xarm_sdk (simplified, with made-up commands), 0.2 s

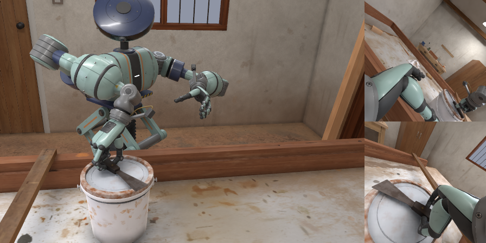R 500 -556 191, 5 -6 -100, -9 -99 6, 13, tips 17 27 108, 17 65 110, 6 44 63, -10 43 56. L 504 -142 261, -9 -98 -19, -99 8 7, 96, tips 15 12 123, 21 -106 124, 4 -107 125, -13 -107 122. Camera 1117 -1126 719, -50 76 -41, 83 56 4
right.set_servo_cartesian([500.3, -556.0, 191.3, 176.8, -3.1, -4.8])
right.set_gripper_position(113)
right.move_thumb(17.2, 26.8, 108.1)
right.move_index(17.3, 64.6, 109.7)
right.move_middle(6.4, 44.5, 62.9)
right.move_ring(-9.9, 43.3, 55.6)
left.set_servo_cartesian([504.1, -142.3, 260.8, 159.6, -78.6, -74.4])
left.set_gripper_position(850)
left.move_thumb(15.1, 12.3, 123.0)
left.move_index(21.1, -105.8, 124.2)
left.move_middle(4.2, -106.6, 124.9)
left.move_ring(-12.6, -106.9, 121.5)

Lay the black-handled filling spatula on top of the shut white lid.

right.set_servo_cartesian([500.3, -556.0, 206.1, 176.7, -3.1, -4.8])
right.set_gripper_position(127)
right.move_thumb(17.1, 25.5, 108.0)
right.move_index(17.3, 64.7, 109.1)
right.move_middle(6.5, 44.6, 62.9)
right.move_ring(-9.9, 43.3, 55.7)
left.set_servo_cartesian([504.1, -142.4, 260.9, 159.6, -78.6, -74.4])
left.move_thumb(15.0, 12.0, 123.1)
left.move_index(21.4, -105.8, 124.0)
left.move_middle(4.3, -106.5, 124.9)
